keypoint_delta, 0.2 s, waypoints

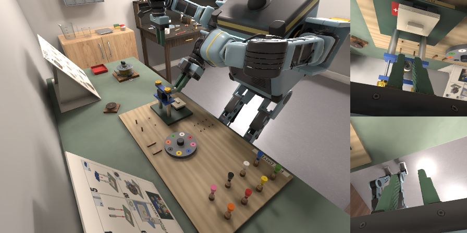R -81 290 945, 0 100 0, -49 0 87, 32. L -3 400 670, -59 71 -40, 56 0 -83, 15. Base. Camera 522, -2 64 77, 100 3 0

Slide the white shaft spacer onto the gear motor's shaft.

R500500500 L497500497491500511507500487 B500500500
